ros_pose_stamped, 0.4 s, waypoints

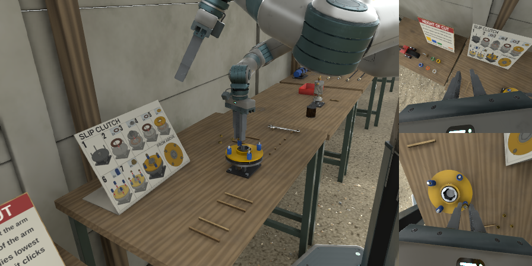R 515 -117 121, 0 0 -100, 66 -75 1, 22. L 674 264 467, 48 1 -88, 2 -100 0, 28. Base. Camera 544 1033 628, 11 -91 -39, -99 -10 -5
right_pose: {position: {x: 0.5152, y: -0.1168, z: 0.1208}, orientation: {x: 0.935, y: 0.354, z: 0.001, w: 0.003}}
right_gripper: {position: 0.0224}
left_pose: {position: {x: 0.6742, y: 0.2644, z: 0.4665}, orientation: {x: -0.969, y: -0.010, z: -0.248, w: 0.004}}
left_gripper: {position: 0.0279}
base: {forward: 0.0000, left: 0.0000, turn_left: 0.000}

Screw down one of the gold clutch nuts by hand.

right_pose: {position: {x: 0.5152, y: -0.1164, z: 0.1217}, orientation: {x: 0.651, y: 0.759, z: -0.001, w: 0.001}}
left_pose: {position: {x: 0.6741, y: 0.2642, z: 0.4668}, orientation: {x: -0.969, y: -0.010, z: -0.248, w: 0.004}}
base: {forward: -0.0006, left: -0.0002, turn_left: 0.000}
